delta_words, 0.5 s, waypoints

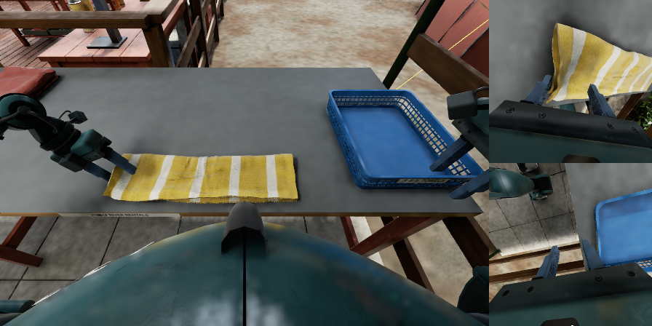R 346 281 186, 0 100 -1, -1 1 100, 45. L -318 416 293, 42 91 0, 91 -42 1, 70. Base. Head 0 52. Camera 1241, 0 79 62, 100 0 0

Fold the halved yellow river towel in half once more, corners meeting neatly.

R right 0 L left 22 down 2 tipright 14 B500500500
